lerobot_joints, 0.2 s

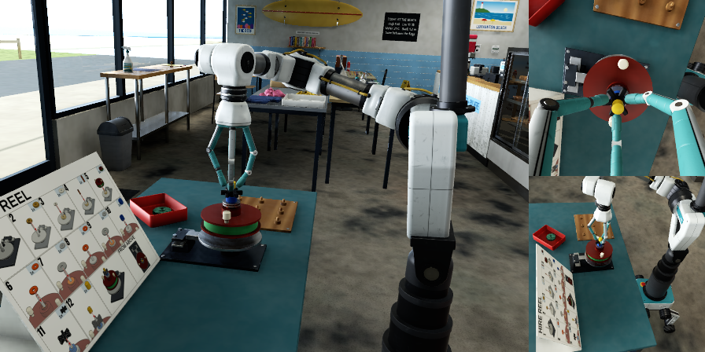R joints 110 20 -90 93 -77 95 84, 485 45 192, 0 0 -100, -98 17 0, 28, tips 0 -21 199, 18 10 199, -18 10 199. Torso joints 270. Base. Camera 105 1030 540, 28 -92 -29, -95 -30 5
{"j1.pos": 110.4, "j2.pos": 19.7, "j3.pos": -89.6, "j4.pos": 92.7, "j5.pos": -76.6, "j6.pos": 94.6, "j7.pos": 83.6, "grip.pos": 16, "thumb_x.pos": 0.0, "thumb_y.pos": -20.6, "thumb_z.pos": 198.9, "index_x.pos": 17.9, "index_y.pos": 10.4, "index_z.pos": 199.4, "middle_x.pos": -17.7, "middle_y.pos": 10.0, "middle_z.pos": 199.3, "t1.pos": 269.8, "forward.pos": 0.0, "left.pos": 0.0, "turn_left.pos": 0.0}

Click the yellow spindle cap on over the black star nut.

{"j1.pos": 111.2, "j2.pos": 19.6, "j3.pos": -89.1, "j4.pos": 92.3, "j5.pos": -75.9, "j6.pos": 95.3, "j7.pos": 83.5, "grip.pos": 26, "thumb_x.pos": 0.0, "thumb_y.pos": -31.6, "thumb_z.pos": 199.9, "index_x.pos": 26.9, "index_y.pos": 15.4, "index_z.pos": 199.4, "middle_x.pos": -26.7, "middle_y.pos": 16.0, "middle_z.pos": 199.3, "t1.pos": 269.8, "forward.pos": 0.0, "left.pos": -0.1, "turn_left.pos": 0.0}
